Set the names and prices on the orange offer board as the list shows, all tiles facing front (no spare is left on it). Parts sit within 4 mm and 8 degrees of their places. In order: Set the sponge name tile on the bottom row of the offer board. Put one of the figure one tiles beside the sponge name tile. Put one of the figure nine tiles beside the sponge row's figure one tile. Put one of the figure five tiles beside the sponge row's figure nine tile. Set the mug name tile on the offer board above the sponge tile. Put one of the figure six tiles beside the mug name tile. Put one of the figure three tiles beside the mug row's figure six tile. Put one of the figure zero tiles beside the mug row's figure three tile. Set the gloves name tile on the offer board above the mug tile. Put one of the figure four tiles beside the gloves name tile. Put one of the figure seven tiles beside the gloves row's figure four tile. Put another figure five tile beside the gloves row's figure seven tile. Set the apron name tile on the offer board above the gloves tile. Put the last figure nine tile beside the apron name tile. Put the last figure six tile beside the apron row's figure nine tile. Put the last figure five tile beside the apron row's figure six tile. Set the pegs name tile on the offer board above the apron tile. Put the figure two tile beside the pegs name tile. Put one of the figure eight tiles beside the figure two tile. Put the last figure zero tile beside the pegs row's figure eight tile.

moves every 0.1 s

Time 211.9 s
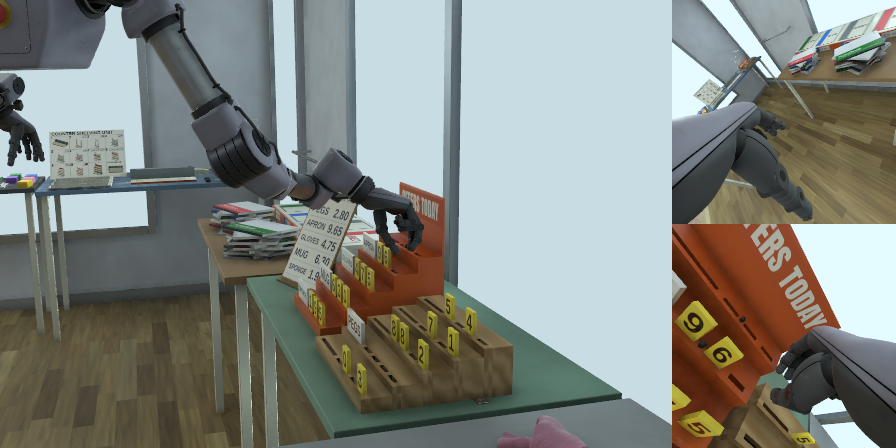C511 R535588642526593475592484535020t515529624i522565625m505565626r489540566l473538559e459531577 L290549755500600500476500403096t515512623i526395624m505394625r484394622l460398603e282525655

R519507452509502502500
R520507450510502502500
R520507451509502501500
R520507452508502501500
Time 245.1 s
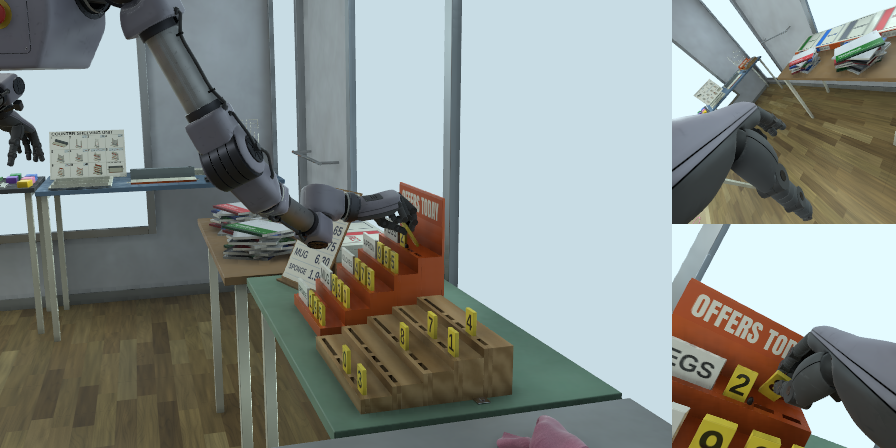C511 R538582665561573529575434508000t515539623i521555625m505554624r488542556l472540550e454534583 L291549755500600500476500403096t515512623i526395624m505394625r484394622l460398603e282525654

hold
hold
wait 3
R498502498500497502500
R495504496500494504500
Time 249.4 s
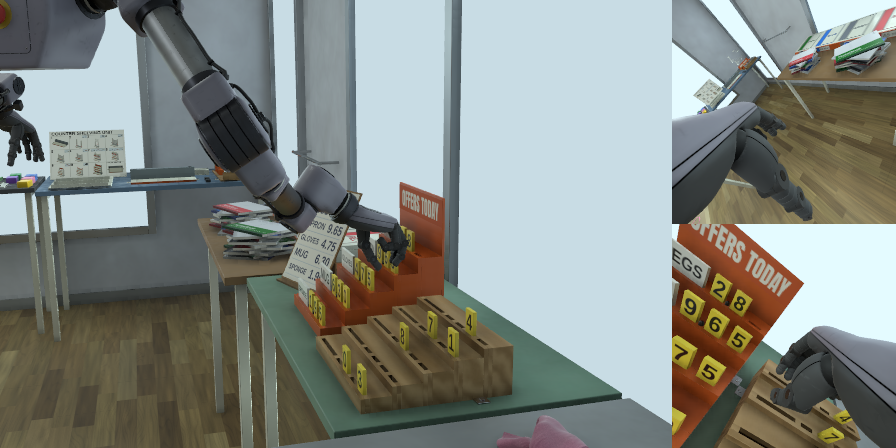C511 R523592624523597508593476527020t515529625i522564625m505564625r489540566l473538559e460520546 L290549755500600500476500403096t515512623i526395624m505394625r484394622l460398603e282525655

R482518455500501499500
R481518455500501499500
R481518455500501499500
R482518454499501499500
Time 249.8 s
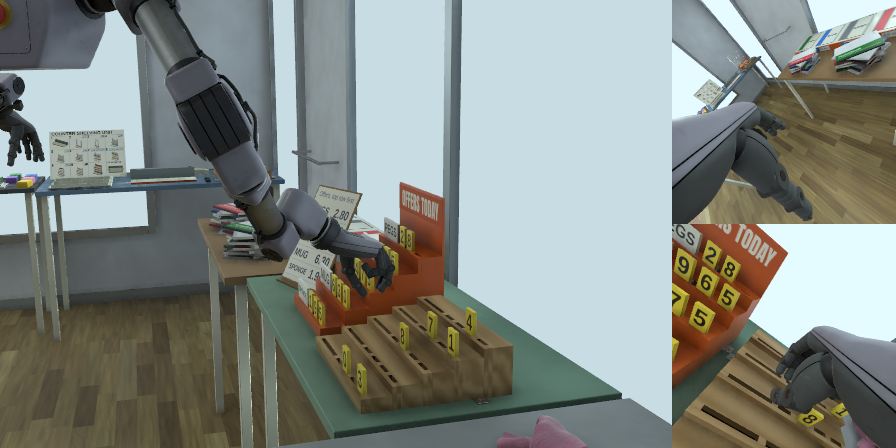C511 R515600604525597508593474525020t515529625i522564625m505564625r489540566l473538559e455515533 L290549755500600500476500403096t515512623i526395624m505394625r484394622l460398603e282525655

R482517455499501499500
R481517454500501499500
R481517455
R483517459500500500500
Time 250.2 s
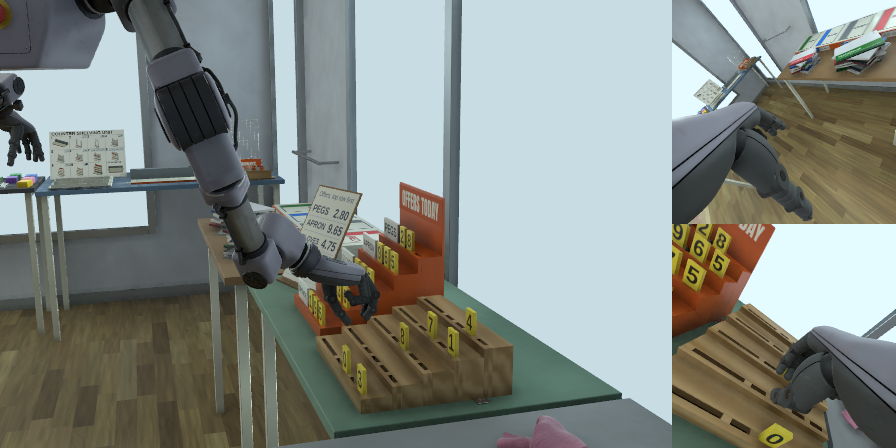C511 R506608584527596507593472524020t515529625i522564625m505564625r489540566l473538559e449510524 L290549755500600500476500403096t515512623i526395624m505394625r484394622l460398603e282525654

R487515467
R490516474
R494519484500500500500
R497522494
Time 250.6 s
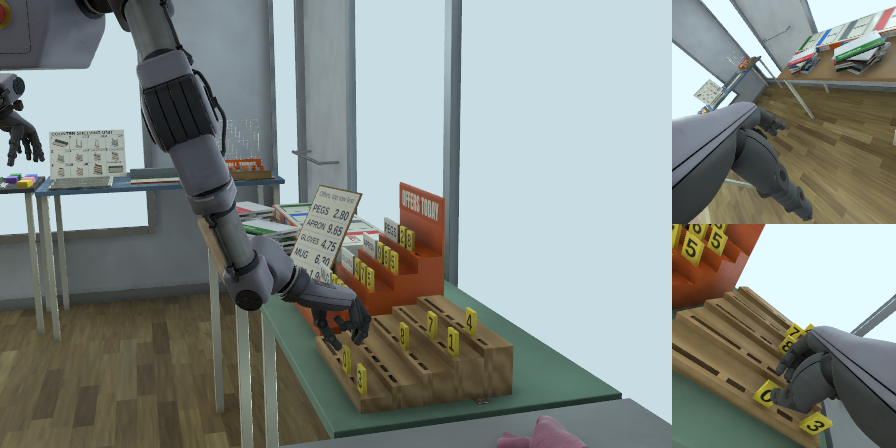C511 R503616574527596507593472524020t515529625i522564625m505564625r489540566l473538559e444511522 L290549755500600500476500403096t515512623i526395624m505394625r484394622l460398603e282525654

R499518500
R500513500
R500507499
hold
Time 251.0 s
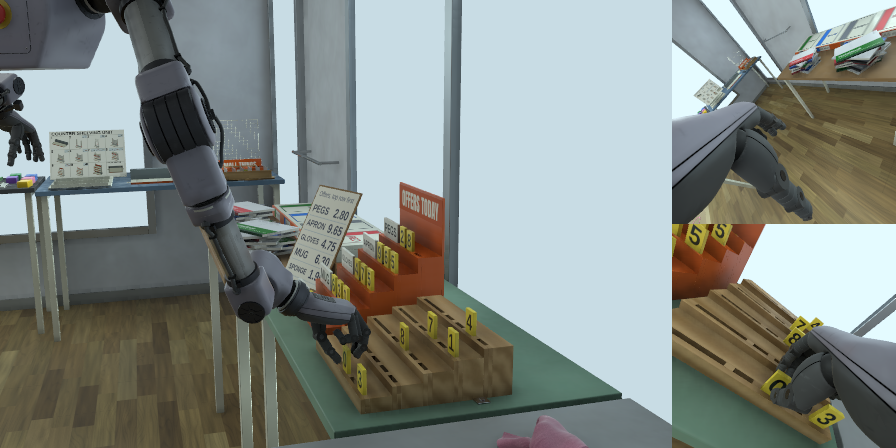C511 R502620574527596507593472524020t515529625i522564625m505564625r489540566l473538559e443515526 L290549755500600500476500403096t515512623i526395624m505394625r484394622l460398603e282525654

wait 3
R501499500t500505500i500497500m500496500
Rt500506500i500496500m500495500
Rt500506500i500496500m500495500
Rt500506500i500496500m500495500
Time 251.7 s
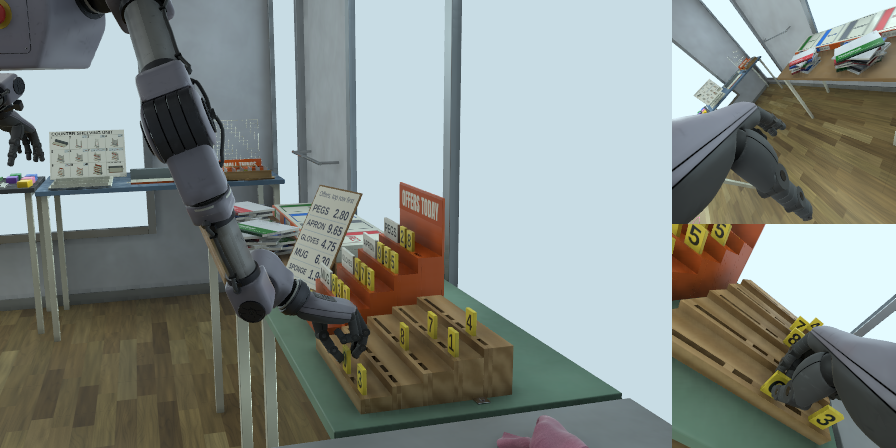C511 R503620574527596507593472524011t515534625i522561625m505560625r489540566l473538559e443515526 L290549755500600500476500403096t515512623i526395624m505394625r484394622l460398603e282525654

Rt500506500i500496500m500495500
Rt500506500i500496500m500495500
Rt500501499i500495500m500499499
R501499500t501510497i500497499m500495498
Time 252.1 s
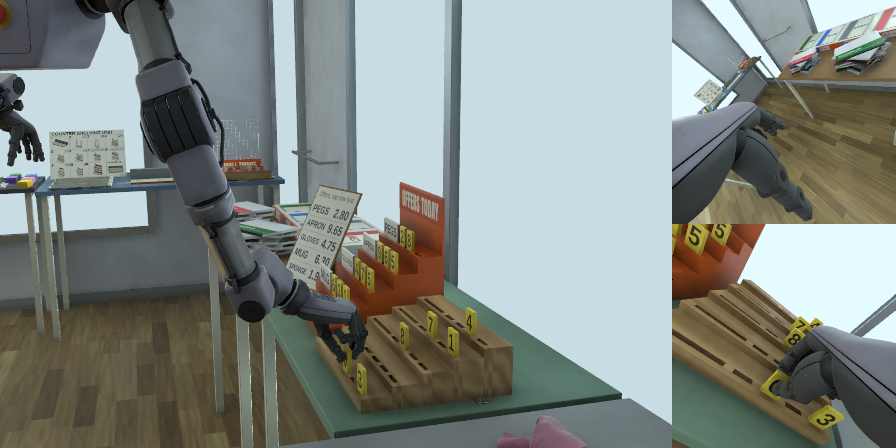C511 R503620574527596507593472524005t515537626i521557626m505557626r489540566l473538559e443515526 L290549755500600500476500403096t515512623i526395624m505394625r484394622l460398603e282525654

R501494500t503527488i499489495m500488493r500500498l500500498
R500487501t506541478i499483491m500481489r500500497
R502480504t507544474i498480490m500478487l500500497
R505475509r500500497
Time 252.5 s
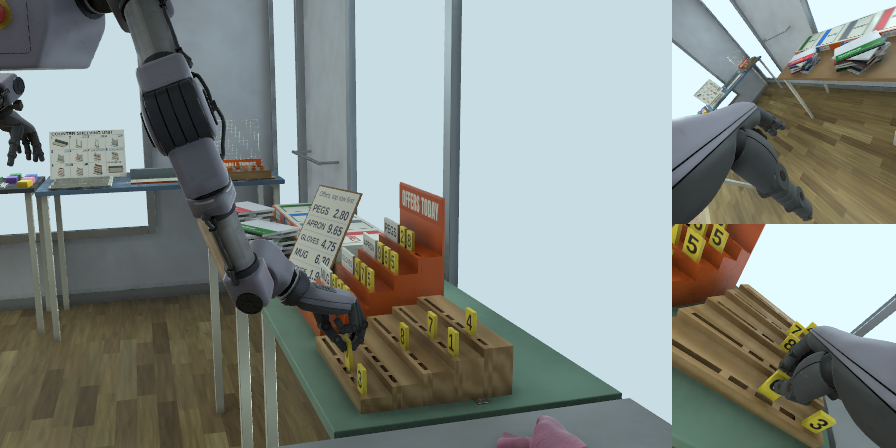C511 R503615575527596507593473524001t514540624i521556625m505556625r489540563l473538557e444511523 L290549755500600500476500403096t515512623i526395624m505394625r484394622l460398603e282525654

R510475520501500499500m500479488r500500497l500500498
R514478531502500497500l500500498
R518480539503501495500r500500497l500500498
R520482542504501494500
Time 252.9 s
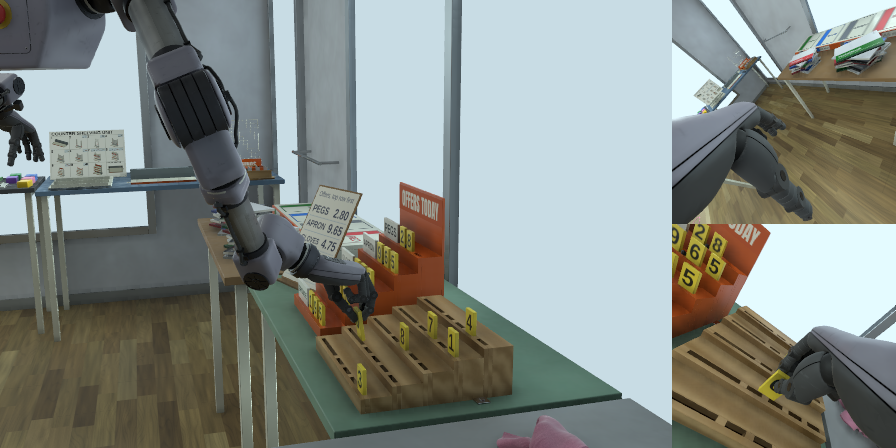C511 R509605587530595509592469523001t514540624i521556625m505556625r489540560l473538554e449510524 L290549755500600500476500403096t515512623i526395624m505394625r484394622l460398603e282525654

R521483544505501493500r500501497l500501498
R520483543506501492500
R520483544507501491500
R520483543507501490500r500501498l500501498
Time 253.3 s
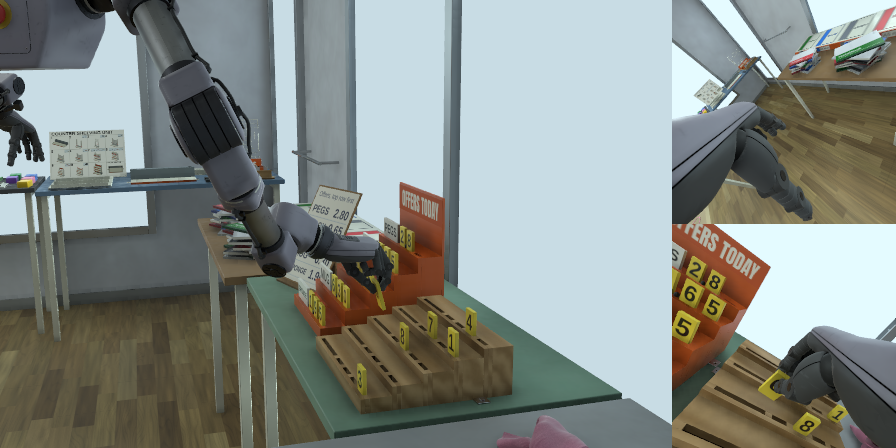C511 R519597607541590517588456519001t514540624i521556625m505556625r488541557l473539553e452517533 L290549755500600500476500403096t515512623i526395624m505394625r484394622l460398603e282525654

R519483542506501490500
R519483543506500491500
R520484543506501491500
R521484543506501491500
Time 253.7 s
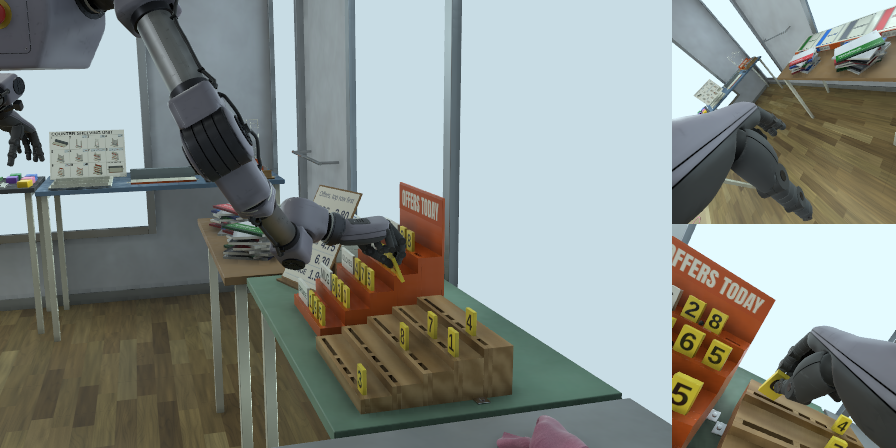C511 R528589626554581524581443513001t514540624i521556625m505556625r488542556l472539551e454525547 L291549755500600500476500403096t515512623i526395624m505394625r484394622l460398603e282525654

R520484542505501493500
R520483542504500495500
R518484539503500496500
R515487533502500497500
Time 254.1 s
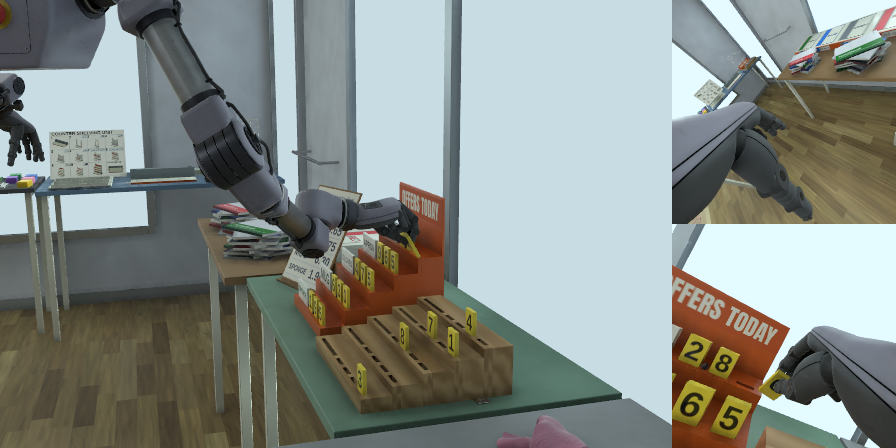C511 R537582644561574529576435508001t514540624i521556625m505556625r488542556l472539551e456530562 L291549755500600500476500403096t515512623i526395624m505394625r484394622l460398603e282525654

R512492526
R510497520
R506503512t509542475i498479490r500501500l500501500
R502508505
